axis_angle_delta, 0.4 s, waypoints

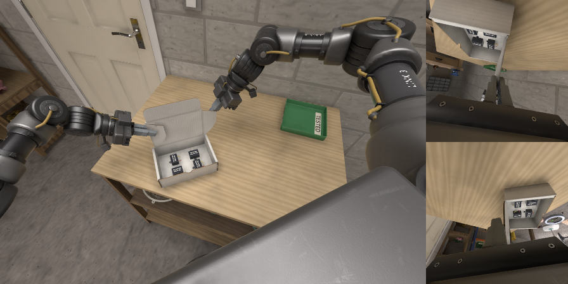R 594 -243 168, 19 49 -85, -98 8 -17, 0. L 598 -15 155, -13 -86 -49, 99 -15 1, 5. Base. Head -24 53. Camera 118 -31 664, 55 -25 -80, -41 -91 0

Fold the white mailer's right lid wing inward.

right position: -4.1 0.9 -0.1; gripper: 0.1
left position: -1.2 0.2 -0.3; rotation: 0.00 -1.00 0.04 7.4; gripper: 0.0
base: 0.0 0.0 0.0
